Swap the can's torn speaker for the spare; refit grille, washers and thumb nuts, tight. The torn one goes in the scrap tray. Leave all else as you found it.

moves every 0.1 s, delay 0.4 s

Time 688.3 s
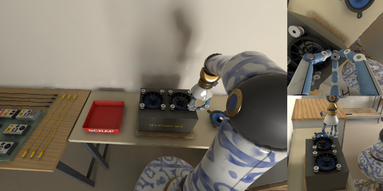C547 R568626348500600500506500400023t500480647i516510647m483510647e545534275

R499500500500463500500
R499500500500448500500m514494493
R500500500500440500500
R500500500500438500500
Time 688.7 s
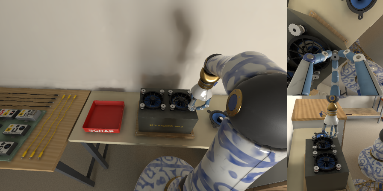C547 R568626348500600500513500401020t500482646i515509647m484509646e545534275

R499500500500438500500
R500500500500439499500
R500500500500439499500
R500500500500438500500
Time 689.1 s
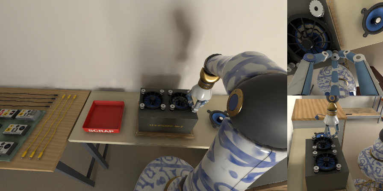C547 R568626348500600500563500423019t500482646i514509646m484508646e545534275

R500500500500438500500i488490493
R500500500500438500500
R500500500500439500500
R500501500500439500500
